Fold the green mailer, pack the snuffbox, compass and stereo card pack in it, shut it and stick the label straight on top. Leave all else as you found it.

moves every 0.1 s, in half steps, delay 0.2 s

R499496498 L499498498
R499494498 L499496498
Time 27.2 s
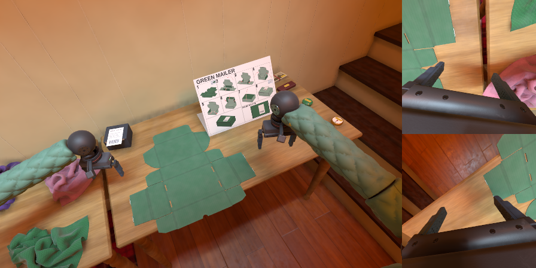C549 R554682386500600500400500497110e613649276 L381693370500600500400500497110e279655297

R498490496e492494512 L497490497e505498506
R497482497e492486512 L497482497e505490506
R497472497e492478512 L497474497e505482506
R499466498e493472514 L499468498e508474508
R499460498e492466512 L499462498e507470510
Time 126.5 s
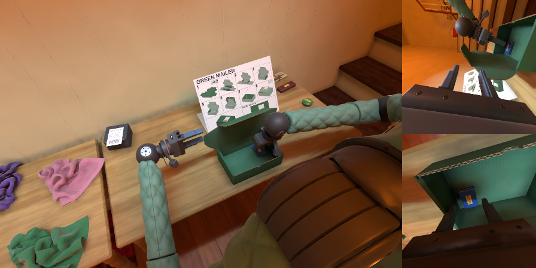C549 R547701404489596527408500462058e673672418 L483662391593500538494599515046e463693252

R596454525500512500500e589460502
R613470537500514500500e615452493
R619480541500514500503e624444484
R618488544500512500500e629436475
R618496544499512498509e629428469
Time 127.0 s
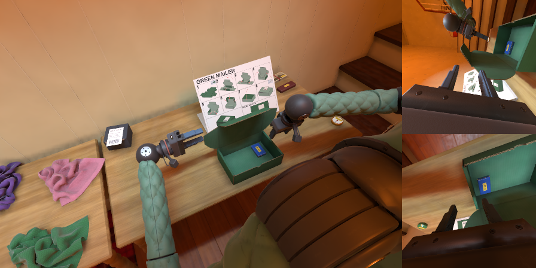C549 R569687409490596528405499470058e698660417 L484662391593500538493599515046e463694252

R621506545499514498500e630420462
R620512543500514500506e625414455
R619514541500514500500e617410452
R619516541500514500505e608402452
R621518545500514500500e598396450
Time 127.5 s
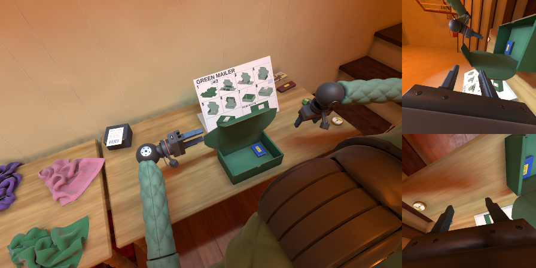C549 R600688421494596528402499481073e732638407 L484662391593500538493599515046e463693252

R618516544502514499506e585396451
R620516543502514499500e576390453
R615518541500512500505
R610520541500512500500
R596526538500512500500
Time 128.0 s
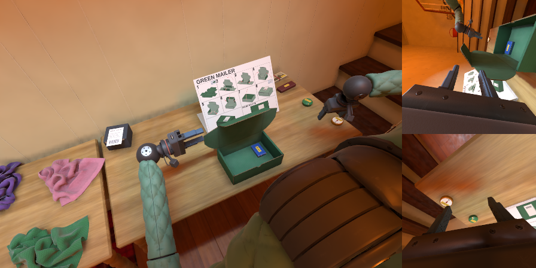C549 R632693433498596529400499494089e755608393 L484662391593501538493599515046e463694252

R570544534500508500500
R537560529500504500500
R514558522
R504546514
R500524504
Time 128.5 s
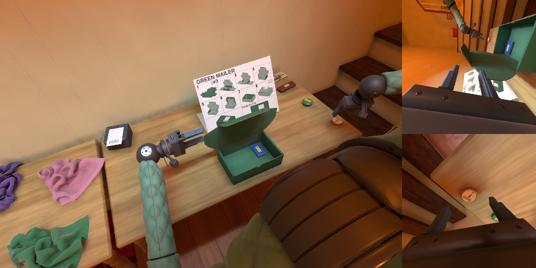C549 R651705443500596529400499501089e759601389 L484662391593501538493599515046e463694252

hold
hold
hold
hold
hold
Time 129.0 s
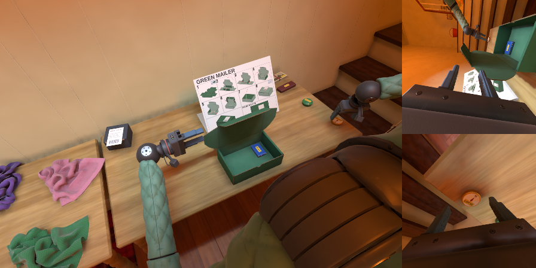C549 R651710444500596529400499501089e759604390 L484662391593500538493599515046e463694252

R496498500
R495496498
hold
hold
hold
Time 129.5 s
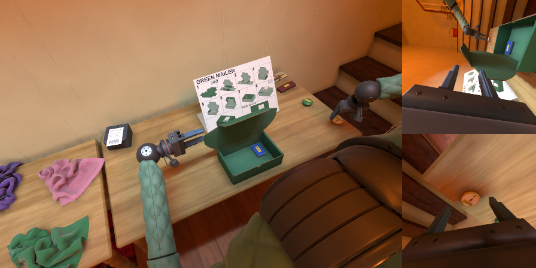C549 R651710445500596529400499501089e758604390 L484662391593500538493599515046e463694252

R497512503500500500497
R496528511
R496536511
R498534510
R499526507
R500516504
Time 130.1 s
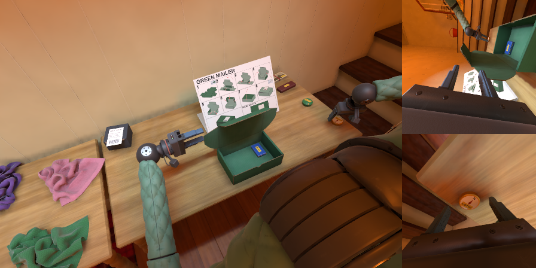C549 R650716447500596529400499501089e756610391 L484662391593501538493599515046e463694252

R500506500502500499495
hold
hold
R499496498500500500466
hold
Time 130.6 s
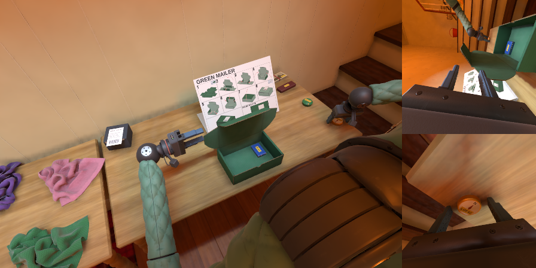C549 R650720448500596529400499501081e756612391 L484662391593500538493599515046e463694252

hold
hold
R499498498
R499498498500500500494
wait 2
R499486498
R498470496
R492444492
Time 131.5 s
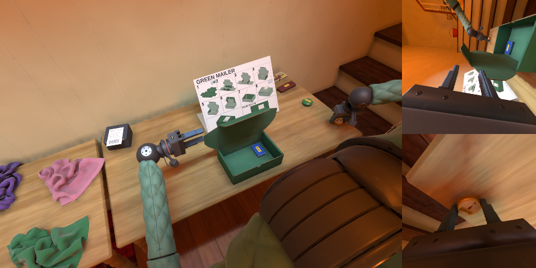C549 R650719448500596529400499501053e756611391 L484662391593501538493599515046e463694252

R482422488
R472410486
R466412482
R452420475500498500500
R437436467500496500500e477530523
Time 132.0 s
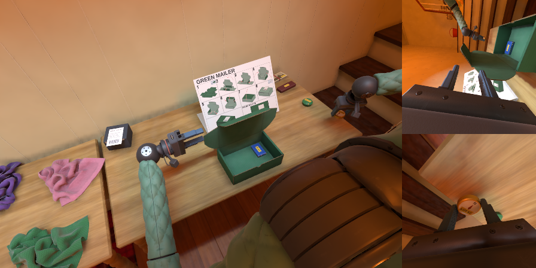C549 R645701445500596529400499501053e757605391 L484662391593500538493599515046e463694252

R419458460500494500500e459560536
R403472454500490500500e446584541
R391480446500490500500e432602548
R390484444500490500500
R388484445500490500500
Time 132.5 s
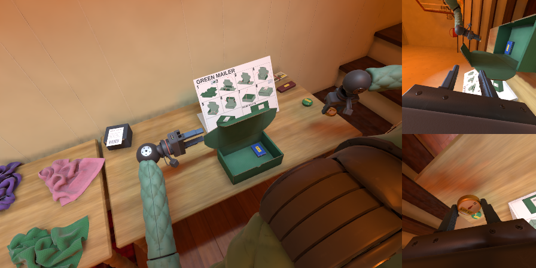C549 R623690435498596529400499495053e747620400 L484662391593501538493599515046e463694252

R390484444500488500500
R391484446502488499500
R391484446500490500500e383590548
R389486447500490500500e376580546
R387488447500490500500e369576541
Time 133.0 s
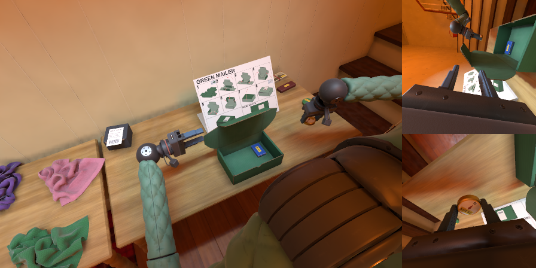C549 R594687420496596529401500485053e721647411 L484662391593500538493599515046e463694252

R388492451500490500500e368570533
R388494451501490502500e366564529
R387494452501490502500e364556523
R387496454500488500500e364548519
R388496456500488500500e366538514
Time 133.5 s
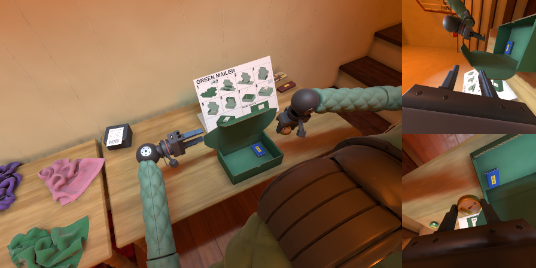C549 R564685407493596529403500476053e685665419 L484662391593500538494599515046e463694252

R388500456501490502500e368532508
R389498457501490502500e373524504
R392500458498490501500e377500518
R394504459498490501500e382460546
R407512469501490502500e399430563
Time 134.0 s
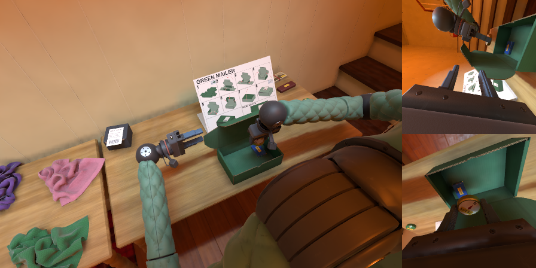C549 R533686395490596528406500467053e650672422 L483662391593500538494599515046e463694252

R431530487e431436551
R457552502498496501500e467474519
R479568516e498504496
R490578522e512516488
R494580527e514516487
